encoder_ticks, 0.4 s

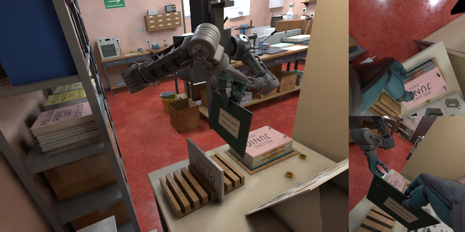R joints 87 65 -66 87 116 -93 -52, 516 -352 305, -4 -6 -100, 18 98 -6, 0, tips 14 40 124, 22 55 125, 3 53 125, -10 41 57. L joints 50 -3 -80 109 17 -108 -98, 401 -139 118, 94 -12 -33, 33 0 94, 41, tips 15 -19 124, 21 -74 125, 4 -75 125, -12 -76 121. Torso joints 301. Base. Camera 918 -785 569, -78 43 -45, 54 83 -12
3038,2793,1300,3034,3371,987,1455,0,14,40,124,22,55,125,3,53,125,-10,41,57,2612,2017,1140,3288,2243,818,936,41,15,-19,124,21,-74,125,4,-75,125,-12,-76,121,301,0,0,2048

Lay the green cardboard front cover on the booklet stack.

3094,2731,1265,3056,3288,974,1778,0,17,70,110,20,40,118,5,40,118,-10,43,56,2655,2005,1018,3306,2083,814,989,41,15,-19,124,21,-74,125,4,-76,125,-12,-76,121,303,0,0,2048
